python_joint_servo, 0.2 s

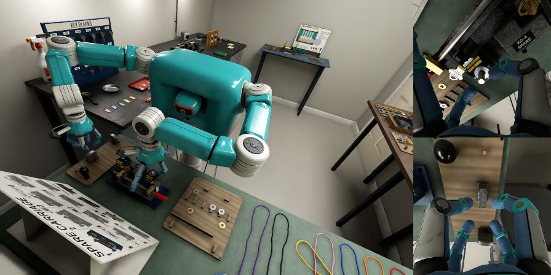R joints 81 66 -80 110 -86 80 14, 433 -257 105, -1 0 -100, -69 -72 0, 38, tips 0 -25 123, 26 0 123, 0 26 123, -25 0 123. L joints 81 30 -66 98 -95 96 -6, 417 47 123, 1 -1 -100, 1 -100 1, 27, tips 0 20 111, 96 0 109, 0 -20 111, -94 0 110. Torso joints 499. Base. Camera 750 343 661, -73 -26 -64, -43 89 14
right.servo_j([1.418, 1.149, -1.388, 1.926, -1.500, 1.400, 0.250])
right.gripper.move(0.038)
right.move_thumb(0.000, -0.025, 0.123)
right.move_index(0.026, 0.000, 0.123)
right.move_middle(0.000, 0.026, 0.123)
right.move_ring(-0.025, 0.000, 0.123)
left.servo_j([1.416, 0.522, -1.143, 1.717, -1.652, 1.671, -0.112])
left.gripper.move(0.027)
left.move_thumb(0.000, 0.020, 0.111)
left.move_index(0.096, 0.000, 0.109)
left.move_middle(0.000, -0.020, 0.111)
left.move_ring(-0.094, 0.000, 0.110)
torso.move(0.499)
base.move(0.000, 0.000, 0.000)

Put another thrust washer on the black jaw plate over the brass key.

right.servo_j([1.420, 1.147, -1.388, 1.926, -1.500, 1.402, 0.253])
right.move_thumb(0.000, -0.026, 0.124)
right.move_ring(-0.026, 0.000, 0.123)
left.servo_j([1.418, 0.612, -1.103, 1.798, -1.604, 1.703, -0.052])
left.move_ring(-0.096, 0.000, 0.108)
